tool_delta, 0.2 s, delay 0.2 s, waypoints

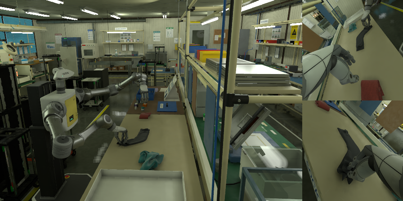R -219 734 1522, 10 99 6, 87 -11 48, 2, tips 16 34 134, 25 51 135, 6 54 136, -11 51 131. L -80 570 2036, 0 100 0, -27 0 96, 43, tips 14 -21 134, 25 -81 136, 7 -81 135, -11 -81 132. Base. Camera 1560, 0 27 96, 100 1 0

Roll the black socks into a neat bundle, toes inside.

R500521479514500500498t504531488i495484493m499492495r500500500 L500501500500500500501t500500500i501499500m501498500r500500500 B500500500
